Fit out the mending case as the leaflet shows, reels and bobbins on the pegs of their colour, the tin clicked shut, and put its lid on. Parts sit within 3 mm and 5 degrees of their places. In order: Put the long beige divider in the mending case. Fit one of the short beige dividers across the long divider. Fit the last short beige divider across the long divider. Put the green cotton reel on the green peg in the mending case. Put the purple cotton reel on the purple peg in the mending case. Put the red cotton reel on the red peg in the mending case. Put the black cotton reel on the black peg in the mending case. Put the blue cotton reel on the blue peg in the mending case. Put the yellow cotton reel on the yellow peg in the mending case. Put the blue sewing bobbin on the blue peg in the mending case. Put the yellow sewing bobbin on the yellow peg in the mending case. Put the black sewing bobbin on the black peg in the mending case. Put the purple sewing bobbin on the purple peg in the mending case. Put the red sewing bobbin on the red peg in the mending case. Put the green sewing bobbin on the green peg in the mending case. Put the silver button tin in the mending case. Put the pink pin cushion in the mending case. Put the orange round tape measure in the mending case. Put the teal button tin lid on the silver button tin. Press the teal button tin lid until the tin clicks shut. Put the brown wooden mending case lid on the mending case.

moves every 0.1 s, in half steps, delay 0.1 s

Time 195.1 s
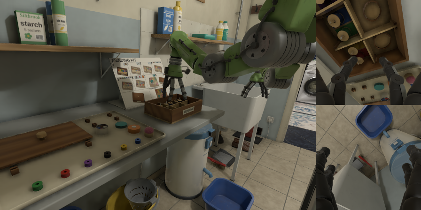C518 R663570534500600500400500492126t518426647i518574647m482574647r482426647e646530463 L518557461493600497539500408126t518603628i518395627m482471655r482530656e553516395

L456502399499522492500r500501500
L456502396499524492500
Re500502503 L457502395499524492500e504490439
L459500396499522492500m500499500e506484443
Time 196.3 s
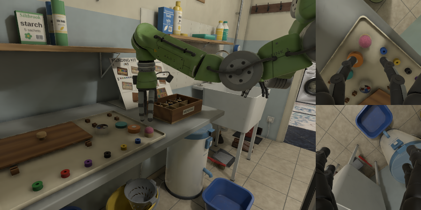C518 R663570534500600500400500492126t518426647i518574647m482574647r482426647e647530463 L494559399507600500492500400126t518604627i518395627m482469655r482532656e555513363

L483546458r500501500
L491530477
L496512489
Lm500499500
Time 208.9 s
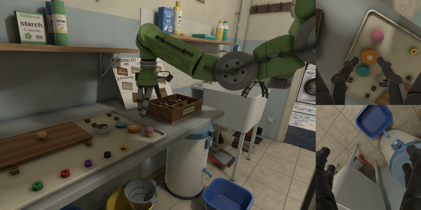C518 R663570534500600500400500492126t518426647i518574647m482574647r482426647e647531463 L493558407502600502470502405126t518603628i518395627m482474654r482525656e554514366

Re500504500 L454504387497530503500m500499500e504484473
L457518392497526503500
L461538400497522503500r500501500
L467550421497516503500m500499500
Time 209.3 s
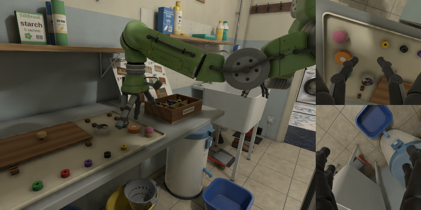C518 R663569534500600500400500492126t518426647i518574647m482574647r482426647e647531463 L484560385500600501451501413126t518603628i518395627m482473655r482526656e555512360

L478550445
L489536470499502502500r500501500
L496516486m500499500
L499504494
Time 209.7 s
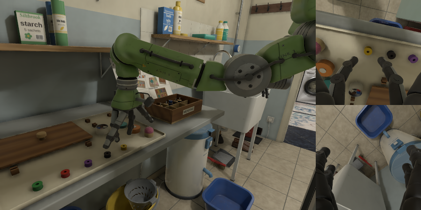C518 R663569534500600500400500492126t518426647i518574647m482574647r482426647e647531463 L480569376500600500447500415126t518603628i518395627m482472655r482527656e554515358

Lr500501500
Lm500499500
hold
Lr500501500
Lm500499500
hold
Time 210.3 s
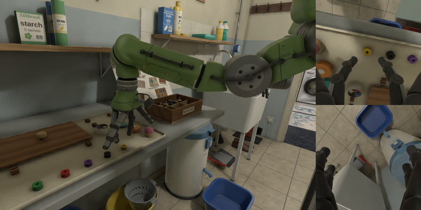C518 R663569534500600500400500492126t518426647i518574647m482574647r482426647e647531463 L480569376499600500447500415126t518603628i518395627m482470655r482529656e555515358

L501500498r500501500
hold
Lm500499500
L500504497t500501499r500501500
L500520500497500500500
L502536501496500502500
L503542503m500499500r500501500
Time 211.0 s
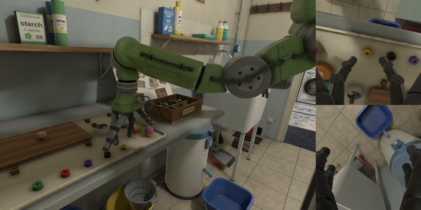C518 R663569534500600500400500492126t518426647i518574647m482574647r482426647e647531463 L480572376499600499447499415126t518604628i518395627m482470655r482530656e555516358

L503536500499500502500
L501520498
hold
Lm500499500r500501500
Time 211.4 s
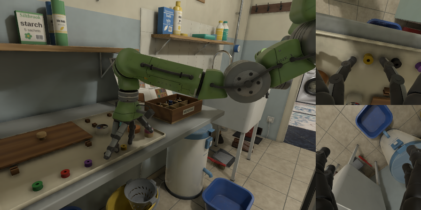C518 R663569534500600500400500492126t518426647i518574647m482574647r482426647e647531463 L480578377499600498447497415126t518604627i518395627m482469655r482530656e555519358

hold
hold
Lm500502500r500498500
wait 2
Lm500502500r500498500
Lm500502500r500498500
Lm500502500r500498500
Lm500502500r500498500
Lm500502500r500498500
Lm500502500r500498500
Lm500502500r500498500
Lt500499501m500502500r500498500
Lm500502500r500498500
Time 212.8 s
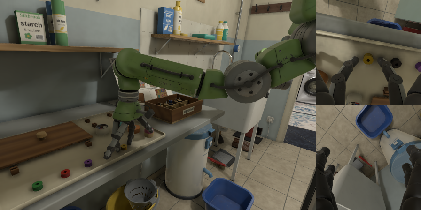C518 R663569534500600500400500492126t518426647i518574647m482574647r482426647e647531463 L480578377499600498447497415126t518604628i518395627m482474655r482525656e555519358

Lm500502500r500498500
Lm500502500r500498500
Lm500502500r500498500
Lm500502500r500498500
Lm500502500r500498500
Lm500502500r500498500
Lm500502500r500498500
Lm500502500r500498500
Lm500502500r500498500
Lm500502500r500498500
Lm500502500r500498500
Lm500502500r500498500
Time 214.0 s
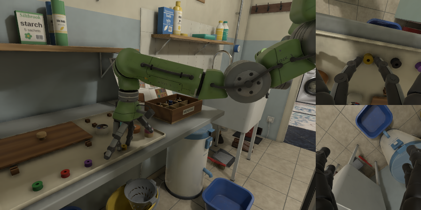C518 R663569534500600500400500492126t518426647i518574647m482574647r482426647e647531463 L480578377499600498447497415126t518603629i518395627m482481654r482519656e555519358

Lm500502500r500498500
Lm500502500r500498500
Lr500498500
Lm500502500
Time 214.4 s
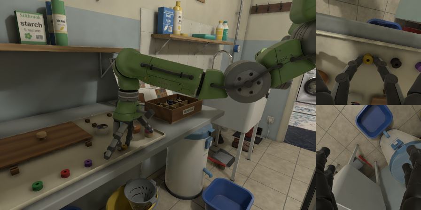C518 R663569534500600500400500492126t518426647i518574647m482574647r482426647e647531463 L480578377499600498447497415126t518603629i518395627m482482655r482517656e555519358

hold
hold
hold
L500480497
L501456498
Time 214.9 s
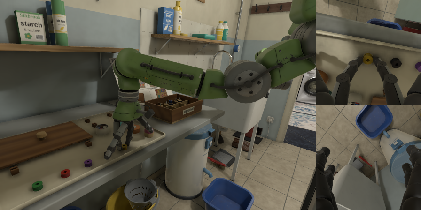C518 R663570534500600500400500492126t518426647i518574647m482574647r482426647e647531463 L480578377499600498447497415126t518603629i518395627m482483655r482517656e555519358

L502424504500498500500
L507408516500494500500
L516418547500484500500
L528446580500474497500
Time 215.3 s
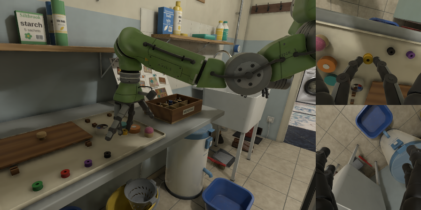C518 R663569534500600500400500492126t518426647i518574647m482574647r482426647e647531463 L481562379498600498449497414126t518603629i518395627m482483655r482517656e555514358

L535474602500468497500
L537490609500466500500
L538498611500464500500
L538498611503464500500
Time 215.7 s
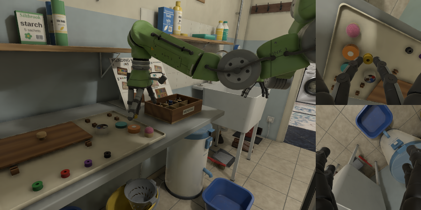C518 R663570534500600500400500492126t518426647i518574647m482574647r482426647e647531463 L488557400498600496470496405126t518603628i518395627m482483655r482517656e554513364

L539500610503464500500e484502544
L539500610503464500500e485498550
L539498610503464500500
L539498610503464500500
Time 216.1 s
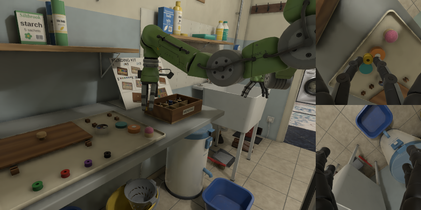C518 R663570534500600500400500492126t518426647i518574647m482574647r482426647e647531463 L495557423499600496496496400126t518603628i518395627m482483655r482517656e550513373

L538498611503464500500
L538500611503464500500
L539498610503464500500
L537498609503464500500
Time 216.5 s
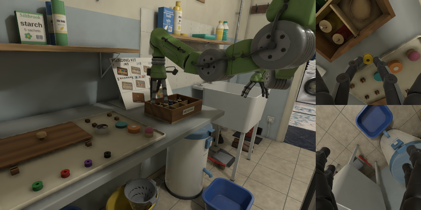C518 R663570534500600500400500492126t518426647i518574647m482574647r482426647e647531463 L503557447500600496521496402126t518603628i518395627m482483655r482517656e547513386

L537500606504464501500
L535504599504468501500
L525518567504478501500
L512530533503488500500
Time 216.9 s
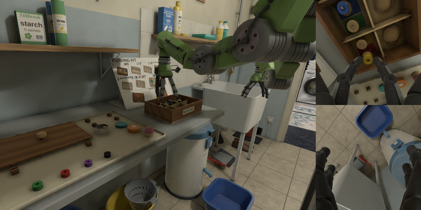C518 R663570534500600500400500492126t518426647i518574647m482574647r482426647e647531463 L510558468501600496544496410126t518603628i518395627m482483655r482517656e545510402

L504524508
L500508500
hold
L501500496502500501500
